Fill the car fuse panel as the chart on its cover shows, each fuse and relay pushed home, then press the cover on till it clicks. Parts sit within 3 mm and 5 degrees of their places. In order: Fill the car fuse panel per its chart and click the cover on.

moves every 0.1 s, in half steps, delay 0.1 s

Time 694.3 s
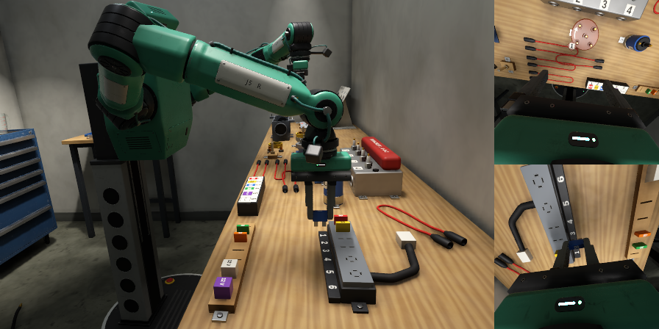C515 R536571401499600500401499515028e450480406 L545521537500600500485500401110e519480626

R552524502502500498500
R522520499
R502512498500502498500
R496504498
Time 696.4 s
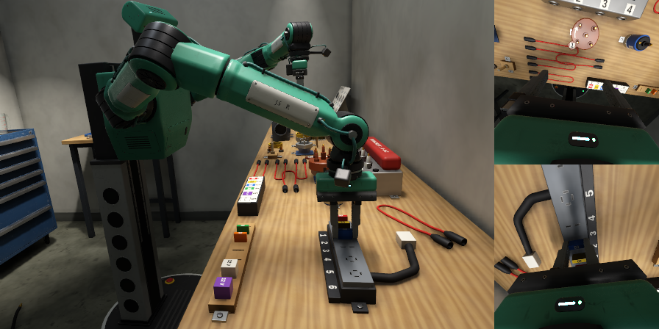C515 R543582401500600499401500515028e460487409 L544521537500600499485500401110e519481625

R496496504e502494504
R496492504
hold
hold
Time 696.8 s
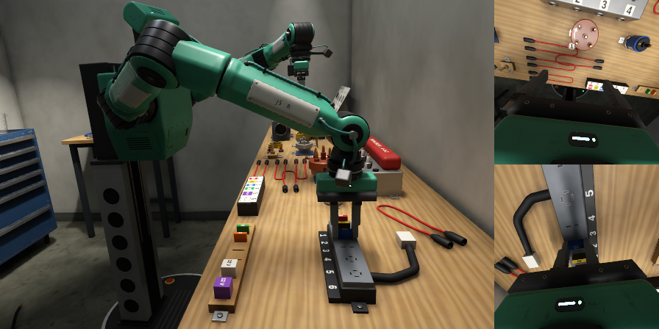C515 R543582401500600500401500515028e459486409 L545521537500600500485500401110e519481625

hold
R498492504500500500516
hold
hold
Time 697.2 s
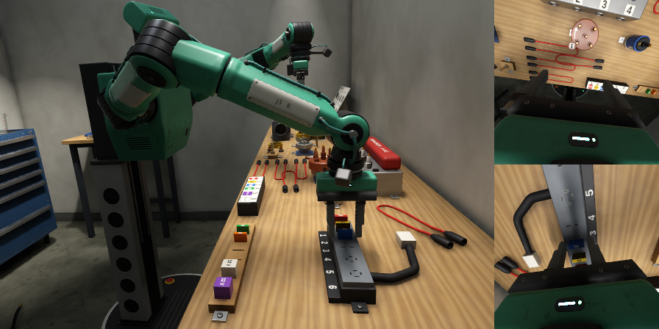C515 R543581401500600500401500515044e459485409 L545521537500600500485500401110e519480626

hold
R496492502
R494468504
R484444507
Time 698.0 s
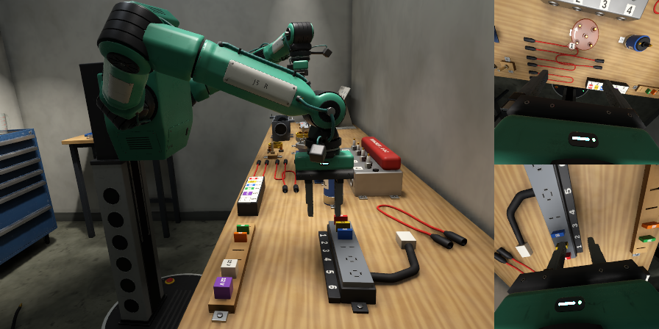C515 R525571410501600500401501515044e443477403 L544521537500600500485500401110e519480626

R393498547
R395500547498500502500e424498477
R393502547e424506479
R395508547e424520477
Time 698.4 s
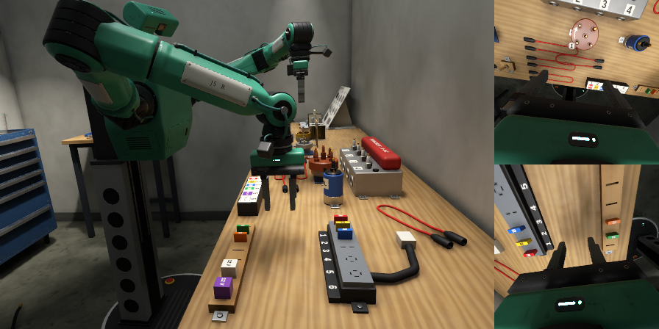C515 R506571419501600499401501515044e424477398 L545521537500600500485500401110e519481626

R403532543e438534478
R420556535
R451568521
R481564509
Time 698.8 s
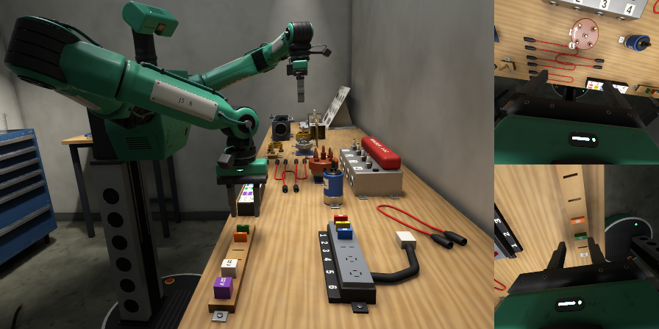C515 R491581426500600500401501515044e414484394 L544521537500600500485500401110e519481625

R494544504
R496522504
R496506502
R498500502
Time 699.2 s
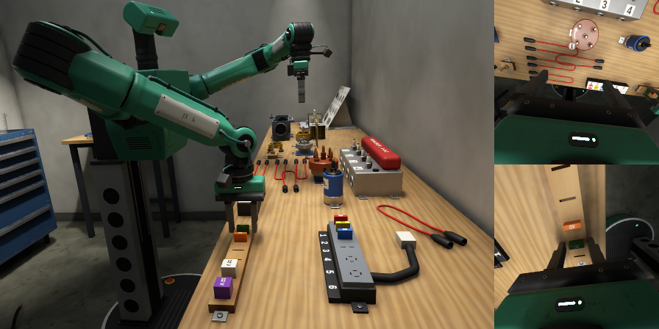C515 R490588427500600500401500515044e417485394 L545521537500600500485500401110e519481626

hold
hold
hold
hold
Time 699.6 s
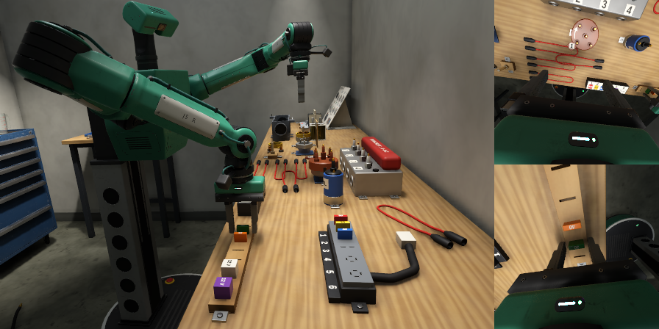C515 R490588427500600500401500515044e417485394 L545521537500600500485500401110e519481626

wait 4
R498500500
hold
R498498502
hold
R498496502500498500460
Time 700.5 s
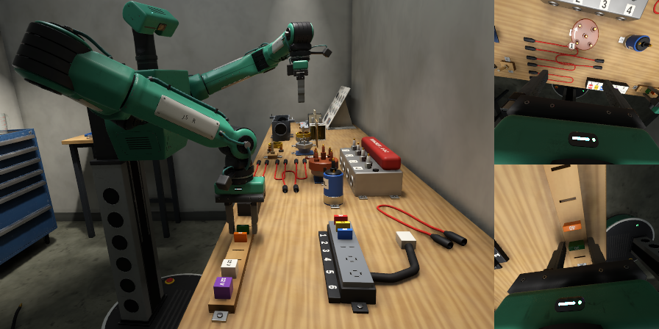C515 R490589427500600500401500515044e418485394 L545521537500600500485500401110e519481626

R498498502500498500460
R498498502500500500467
hold
R498482500
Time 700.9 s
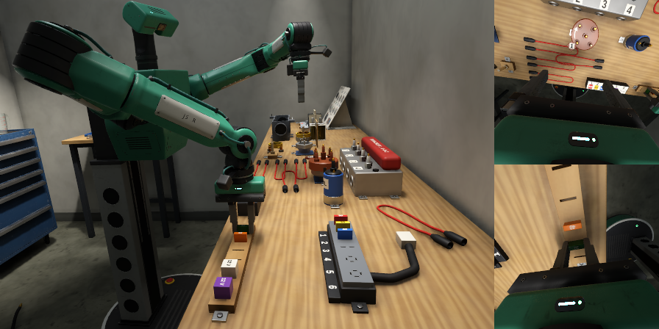C515 R490588427500600500401500515028e418485394 L545521537500600500485500401110e519481626

R500452500
R512428493
R535418480
R560432462
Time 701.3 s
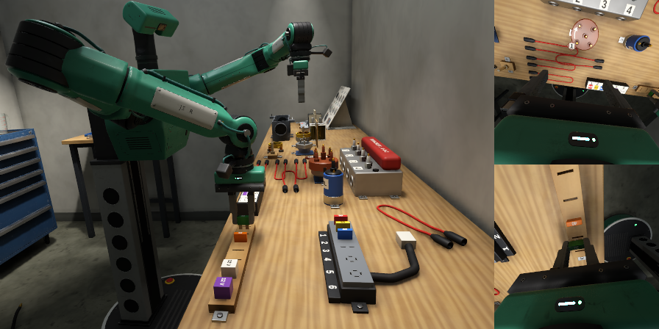C515 R494576424500600500401500515028e414482395 L544521537500600500485500401110e519481626

R581460450
R591484446
R594494444
R592498444
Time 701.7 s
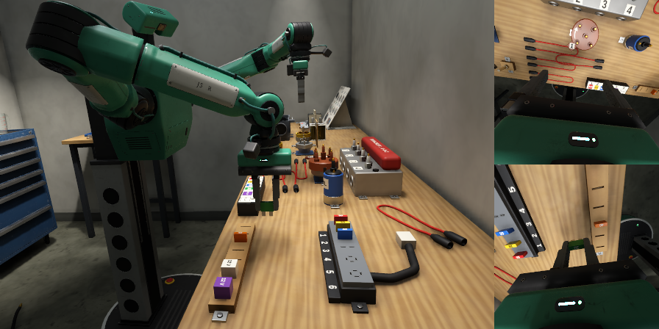C515 R510571414499600500401499515028e429477399 L545521537500600500485500401110e519481625

R592498442500502498500
R592500442
R592502442500500498500
R583510448
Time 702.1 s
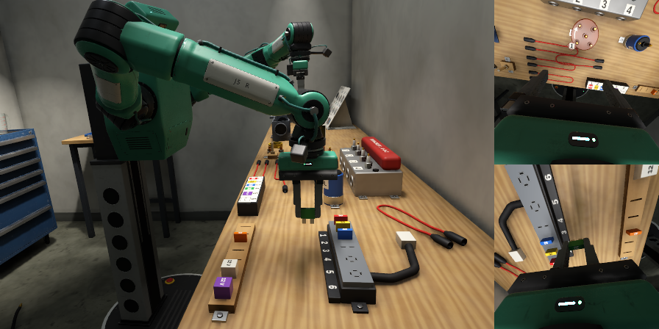C515 R532571398499600501401499515028e447479404 L545521537500600500485500401110e519480626

R564522462
R536524475
R513518489
R500510498
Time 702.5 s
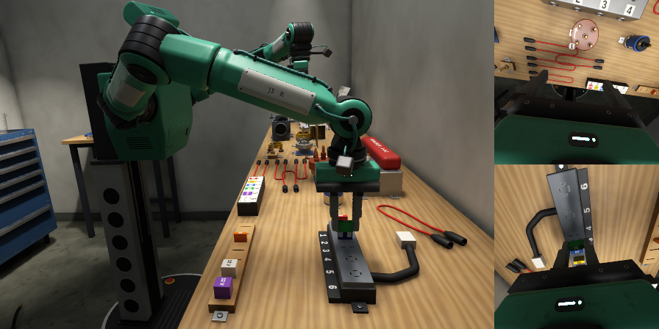C515 R542575392500600500401500515028e456485408 L545521537500600500485500401110e519480626

R496504502
hold
hold
R498506502
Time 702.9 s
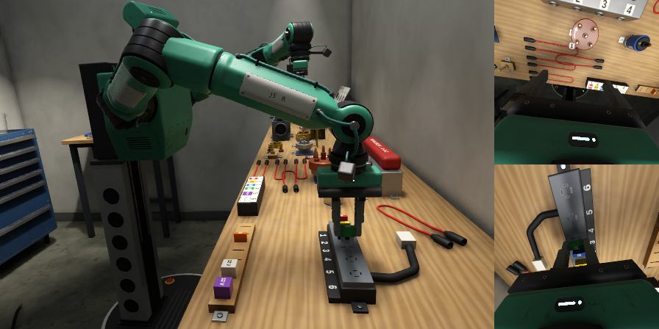C515 R542576392500600500401500515028e457485408 L545521537500600500485500401110e519480626

R498512502
R498512502
R498508504
R496514506
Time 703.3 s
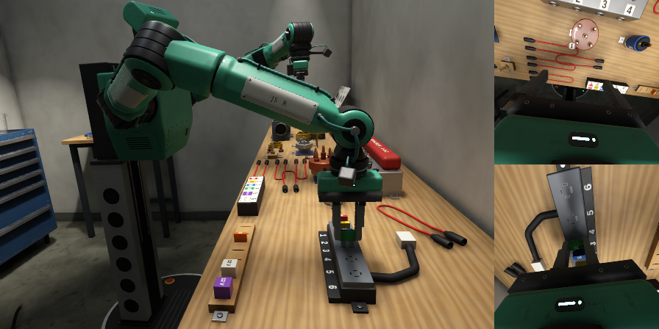C515 R542579392500600500401500515028e457487408 L545521537500600500485500401110e519480626

R496522504
R496536502e519516509
R496536500e525508514
R496526500e521506513
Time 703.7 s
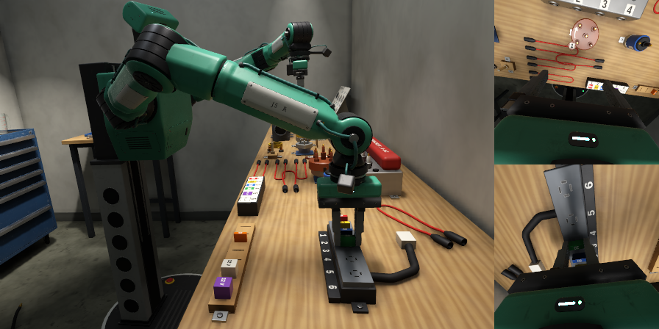C515 R542582392500600500401500515028e459487409 L544521537500600500485500401110e519481625

hold
hold
hold
R496510500
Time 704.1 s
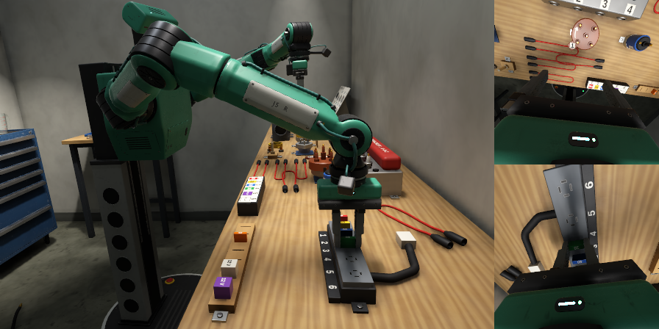C515 R542582392500600499401500515028e460487410 L544521537500600499485500401110e519481625

R496496500
R496492500
hold
hold
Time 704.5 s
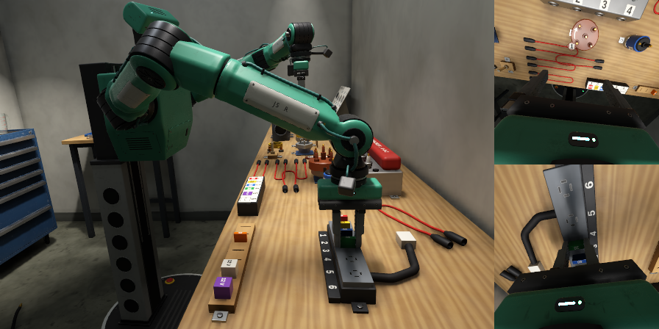C515 R542582392500600500401500515028e459486409 L545521537500600500485500401110e519481625

hold
R496492502500500500516
hold
hold
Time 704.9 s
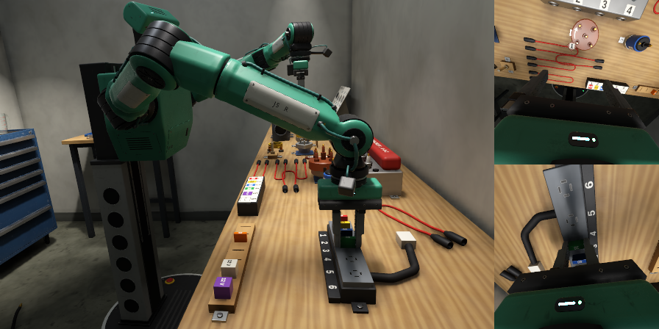C515 R542582392500600500401500515028e459486409 L545521537500600500485500401110e519481626

hold
hold
hold
R498494502
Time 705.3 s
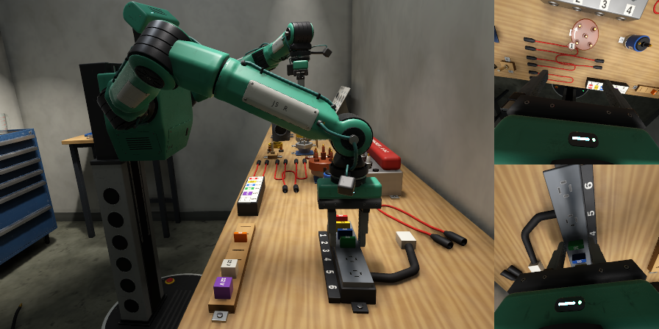C515 R541582392500600500401500515044e459486409 L544521537500600500485500401110e519481626

R498472502
R492450499
R459448487
R422460473
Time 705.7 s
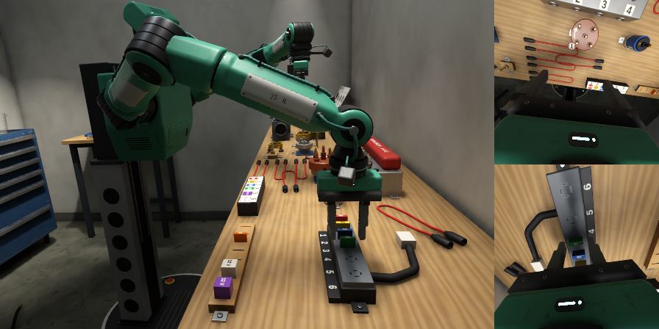C515 R540575392500600500401500515044e454482407 L545521537500600500485500401110e519481626

R404478466
R401490465498500500500e413494464
R401494465e412498468
R401494465
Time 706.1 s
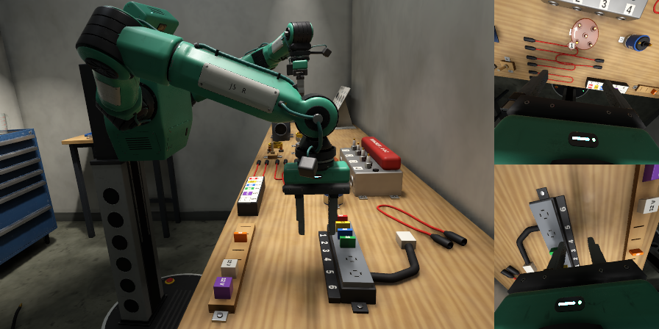C515 R520572385500600500401500515044e433480399 L544521536500600500485500401110e519480626

R399496465
R401496465
R410498468
R418502469e410570480
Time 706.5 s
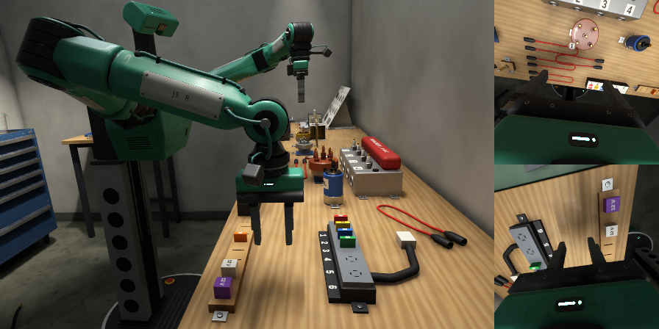C515 R498572377501600500401501515044e410488393 L544521537500600500485500401110e519481626

R426508473e414618480
R441520480e429660489
R451532483e454660501
R455538485e465624512
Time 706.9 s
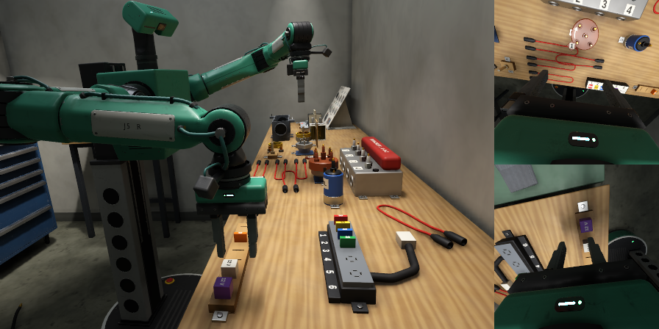C515 R487577373501600501401501514044e394520391 L544521537500600500485500401110e519481626

R465544490498502502500e477566512
R482548497e492520505
R492538501
R496522500
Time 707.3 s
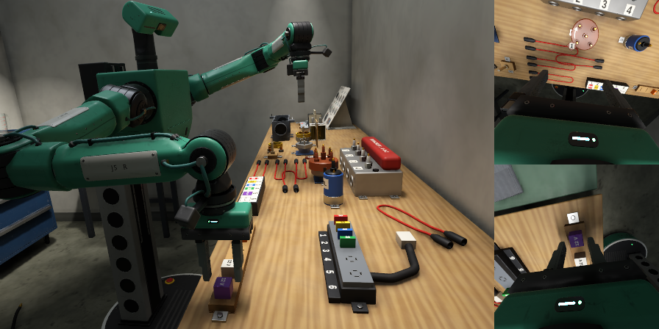C515 R482586372500600500401500515044e391530392 L545521537500600500485500401110e519481626

R498508502
hold
hold
hold
hold
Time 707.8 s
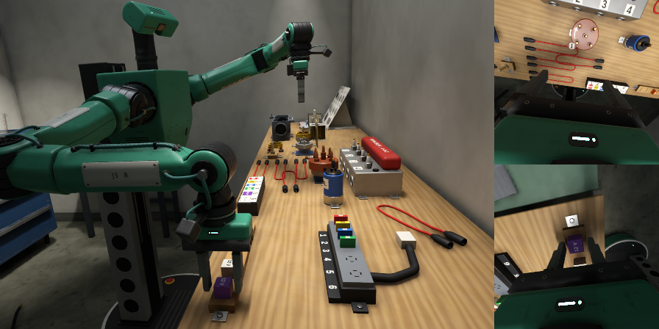C515 R482588372500600500401500515044e391530392 L545521537500600500485500401110e519481626

R496498502500500500460
R496498502500500500460
R496496502500500500469
hold
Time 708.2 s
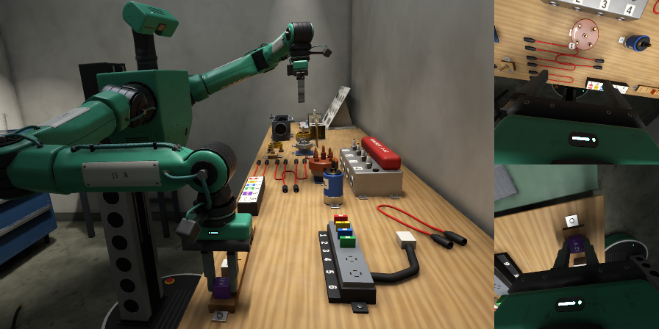C515 R482588372500600500401500515027e391530392 L545521537500600500485500401110e519481626

R496484502
R498458504
R508438505
R525434508
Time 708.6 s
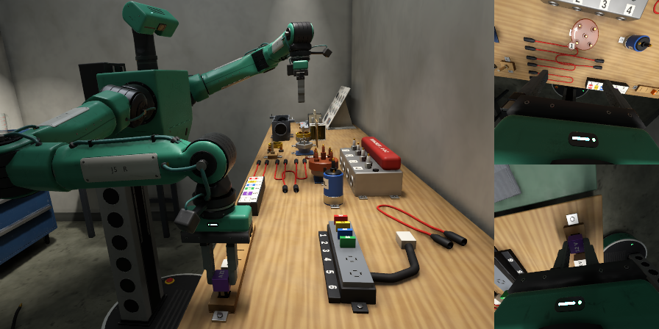C515 R483581372500600500401500515027e392528392 L544521537500600500485500401110e519481626

R537436510e539350485
R549450513e562316498
R565470520e591328514
R580484523e608376523
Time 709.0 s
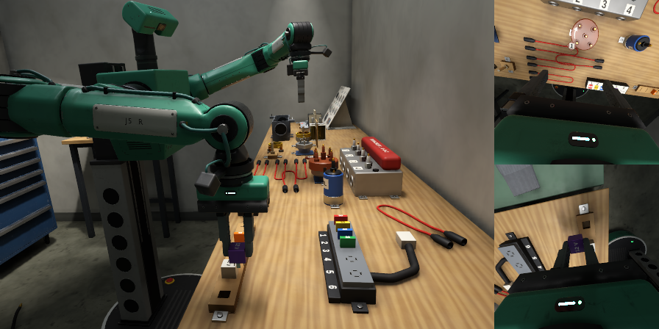C515 R496570374499600500401499515027e405495391 L544521537500600500485500401110e519481626

R592492522
R602498523
R606500525502498498500
R606500527
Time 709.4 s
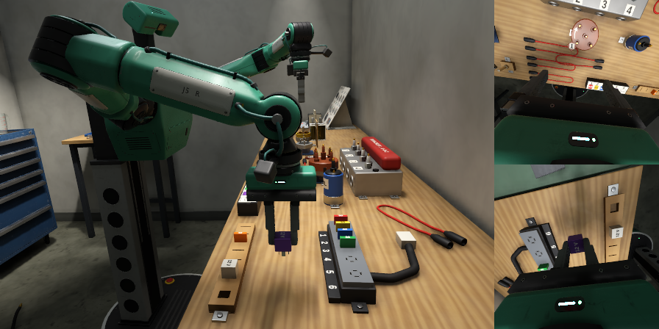C515 R518570377499600500401499515027e430482397 L545521537500600500485500401110e519481626

R604502525
R602506525
R584516520
R559524516
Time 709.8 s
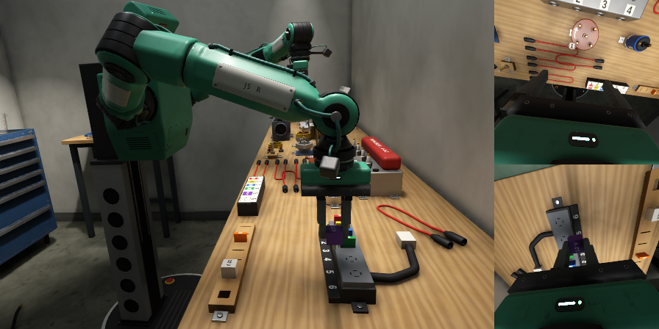C515 R536572381499600500401499515027e452484405 L545521537500600500485500401110e519480626

R531522508
R508514501
R498506502
hold
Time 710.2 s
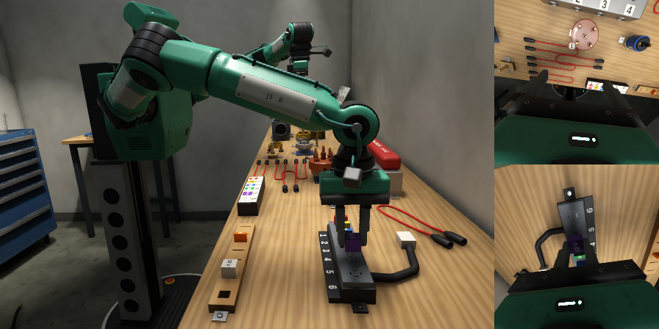C515 R540576381500600500401500515027e457487407 L544521537500600500485500401110e519480626

hold
hold
hold
hold
R496504502
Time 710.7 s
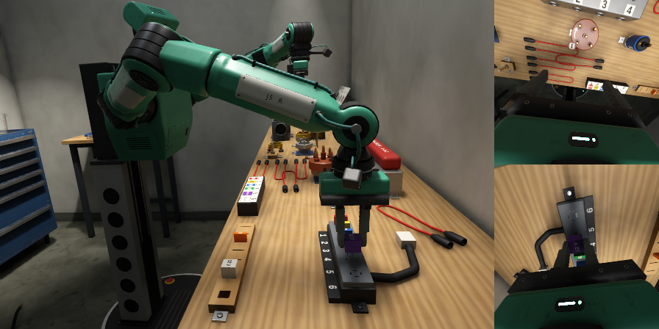C515 R540576381500600500401500515027e457487407 L545521537500600500485500401110e519481626

R496510502
R498512504
R498510504
R498512504e517508507
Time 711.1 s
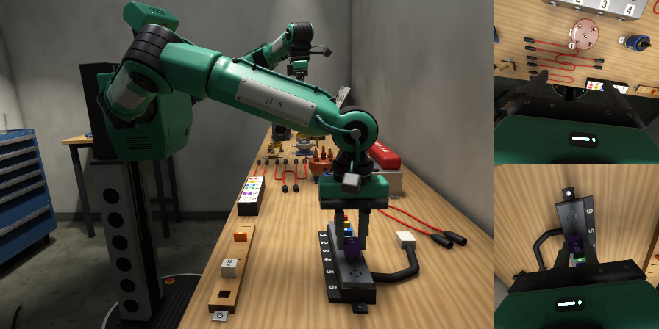C515 R540578382500600500401500515027e457488407 L545521537500600500485500401110e519480626

R498518504e517504511
R498534504e531502520
R498548504e542500529
R498548502e536508524
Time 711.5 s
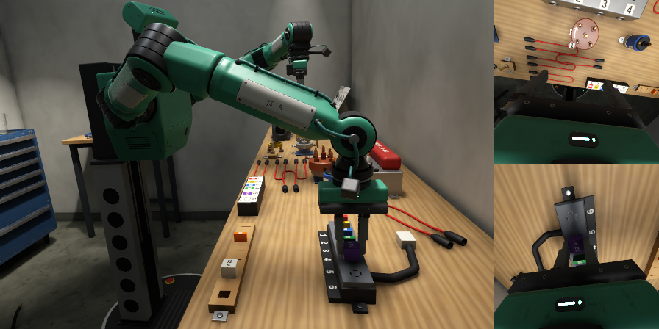C515 R540581382501600499401501515027e461486411 L544520537500600499485500401110e519480625

hold
hold
hold
R496546502e514516505
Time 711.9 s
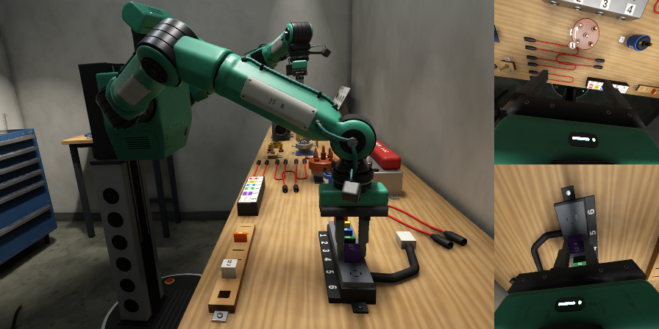C515 R540581382500600499401500515027e463485412 L544521537500600499485499401110e519481625

R496550502e517516507
Re514518505
hold
hold
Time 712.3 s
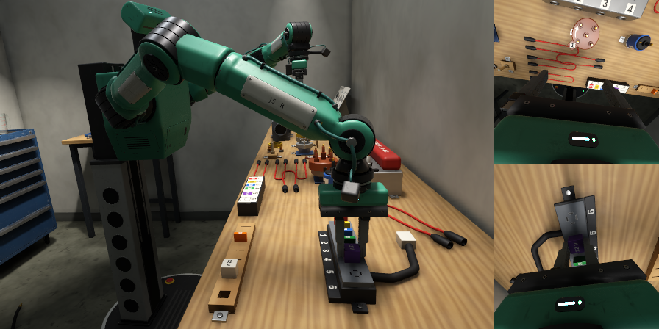C515 R540581381500600499401501515026e464485413 L544521538500600499485499401110e519481625

hold
R496522502e493514488
R496498502e483504485
R496492504e491500493
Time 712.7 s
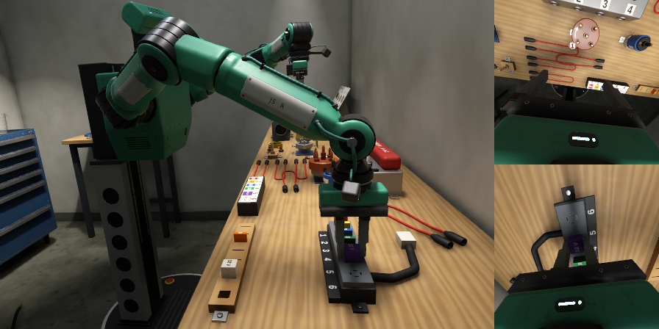C515 R540581382500600499401500515026e462485412 L545521537500600500485500401110e519481625

Re502502500
hold
hold
R498492504502500500517
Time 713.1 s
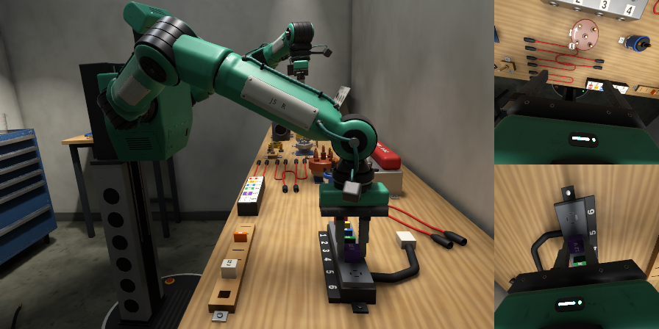C515 R540581382500600499401500515026e462484411 L545521537500600500485500401110e519481626

hold
hold
hold
R496496502
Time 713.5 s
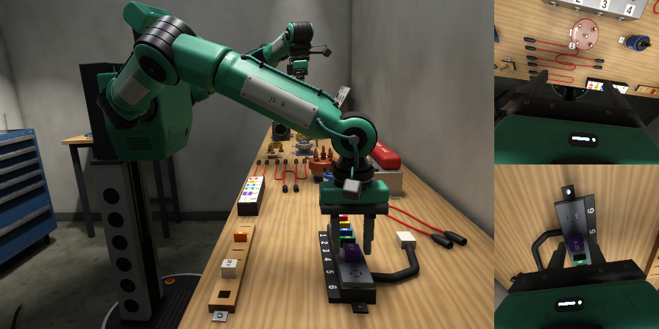C515 R540580382500600500401500515043e461484411 L545521537500600500485500401110e519480626

R494470502
R484446501
R448446504
R410462506e422452473
